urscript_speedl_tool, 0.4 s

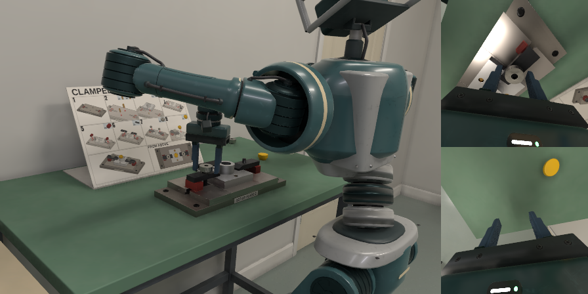R 321 301 1424, -1 100 0, -72 0 70, 60. L -17 344 1050, 0 100 0, -96 0 27, 50. Base. Camera 431, 2 26 97, 100 -7 0

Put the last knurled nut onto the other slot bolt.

speedl(in_tool([-0.004, 0.130, 0.022, -0.04, -0.22, -0.53]), a=5) # right
rq_move(126) # right
speedl(in_tool([0.014, 0.009, -0.090, 0.00, 0.00, -0.10]), a=5) # left
rq_move(139) # left
set_base([0.000, 0.000, 0.000])
